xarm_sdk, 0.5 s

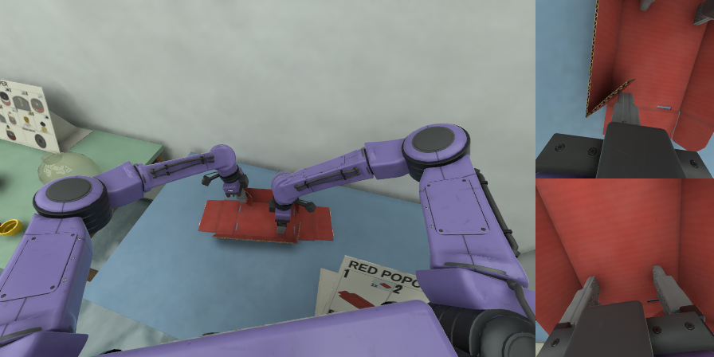R 443 -107 15, 0 0 -100, 98 -21 0, 80. L 529 27 52, -13 -20 -97, -97 22 9, 0. Base. Head -8 52. Camera 123 -11 685, 61 -9 -79, -14 -99 0
right.set_servo_cartesian([442.8, -107.2, 14.9, 179.9, 0.1, 77.7])
right.set_gripper_position(722)
left.set_servo_cartesian([528.6, 26.8, 51.9, 174.8, -13.0, -101.5])
left.set_gripper_position(0)
base.move(0.0, 0.0, 0.0)
head.move(-8.0, 52.0)

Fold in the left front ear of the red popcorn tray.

right.set_servo_cartesian([442.8, -107.7, 10.0, 179.7, 0.2, 77.3])
right.set_gripper_position(725)
left.set_servo_cartesian([461.0, 91.0, 98.2, 176.7, -13.2, -101.8])
left.set_gripper_position(2)
head.move(-7.9, 51.9)
